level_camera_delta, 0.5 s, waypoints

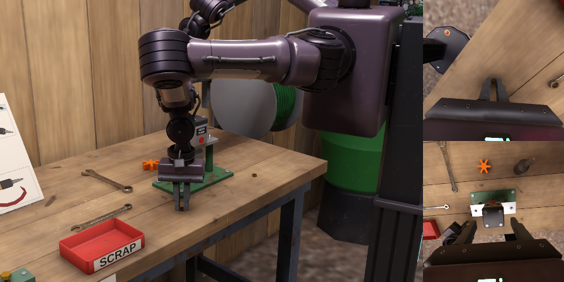R -42 354 1285, 0 100 0, 67 0 74, 76. L -67 563 1103, 0 100 0, -100 0 8, 12. Base. Camera 578, 0 33 94, 100 -1 0

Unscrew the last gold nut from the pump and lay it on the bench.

R500560500500500500500 L500500501500500500519 B500500500
